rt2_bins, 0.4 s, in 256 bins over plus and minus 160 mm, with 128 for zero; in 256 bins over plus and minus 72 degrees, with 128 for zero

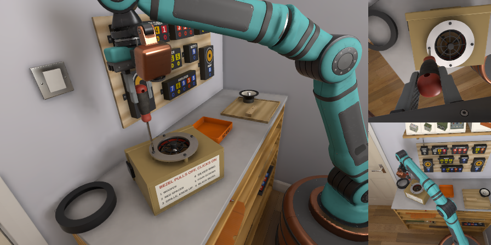R 693 454 1145, -1 0 -100, -43 -90 1, 30. Camera 377 824 1301, 43 -78 -46, -90 -43 -10

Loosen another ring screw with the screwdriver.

0 129 128 128 128 127 44 206
